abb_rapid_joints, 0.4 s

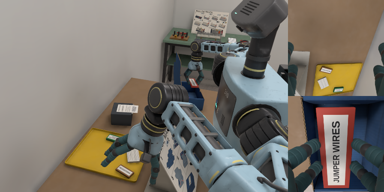R joints 90 131 -100 91 93 -83 -46, 123 -662 155, 0 7 -100, 100 10 0, 39, tips 19 -27 130, 19 28 130, -19 28 130, -19 -27 131. L joints 128 77 -105 138 -86 89 60, 389 247 330, 35 0 -94, 94 0 35, 112, tips 18 66 131, 19 -65 131, -19 -66 131, -19 66 131. Torso joints 743. Base. Camera 335 701 795, 5 -87 -49, -100 -8 4
T_ROB_R: MoveAbsJ [90.3,130.9,-99.8,90.7,92.6,-83.1,-46.1], vmax, fine, tool0;
T_ROB_R: g_MoveTo 38.5;
T_ROB_R: Set_thumb [18.5,-27.2,130.4];
T_ROB_R: Set_index [18.6,27.6,130.5];
T_ROB_R: Set_middle [-18.6,27.5,130.5];
T_ROB_R: Set_ring [-18.6,-27.2,130.6];
T_ROB_L: MoveAbsJ [127.7,77.1,-104.6,137.6,-86.0,88.7,59.9], vmax, fine, tool0;
T_ROB_L: g_MoveTo 111.7;
T_ROB_L: Set_thumb [18.5,65.7,131.5];
T_ROB_L: Set_index [18.6,-65.4,131.3];
T_ROB_L: Set_middle [-18.6,-66.5,131.3];
T_ROB_L: Set_ring [-18.6,65.8,131.3];
Set_torso [743.0];
Set_base [0.0,0.0,0.0];

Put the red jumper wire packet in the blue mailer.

T_ROB_R: MoveAbsJ [97.0,123.2,-119.9,80.9,90.0,-66.0,-47.1], vmax, fine, tool0;
T_ROB_R: g_MoveTo 24.1;
T_ROB_R: Set_thumb [18.5,-13.1,126.9];
T_ROB_R: Set_index [18.6,5.0,123.8];
T_ROB_R: Set_middle [-18.6,4.9,123.8];
T_ROB_R: Set_ring [-18.6,-4.6,123.8];
T_ROB_L: MoveAbsJ [127.9,76.9,-104.5,137.4,-85.7,89.0,59.9], vmax, fine, tool0;
T_ROB_L: Set_index [18.6,-65.7,131.1];
T_ROB_L: Set_middle [-18.6,-66.4,131.3];
T_ROB_L: Set_ring [-18.6,66.2,131.3];
Set_torso [741.1];
Set_base [0.0,0.1,0.0];
